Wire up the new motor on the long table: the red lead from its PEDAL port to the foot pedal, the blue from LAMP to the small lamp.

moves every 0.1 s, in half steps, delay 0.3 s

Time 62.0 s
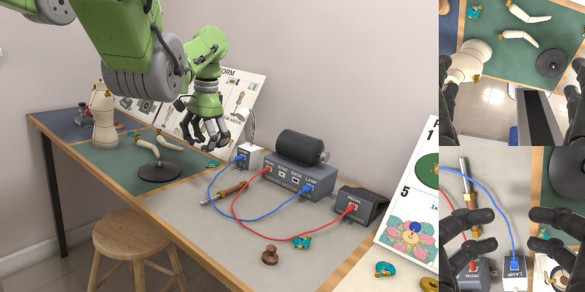C523 R492576440500600500431500573033t518476631i518524631m482524631r482476631e472514365 L440529498500600500587500450126t518574647i518426647m482426647r482574647e404494435

done
